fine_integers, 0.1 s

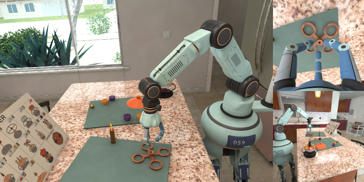R 228 -486 1007, -1 0 -100, 85 53 -1, 33, tips 0 -25 147, 21 12 146, -21 12 146. Base. Camera 962 -502 1590, -91 -4 -42, -2 100 -6
22799,-48623,100723,-15162,-27460,83,3321,0,-2470,14684,2127,1218,14631,-2145,1203,14640,0,0,0

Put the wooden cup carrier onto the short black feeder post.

24414,-48865,99012,-15100,-27596,88,3394,0,-2520,14658,2172,1276,14666,-2203,1284,14659,-2,-1,0
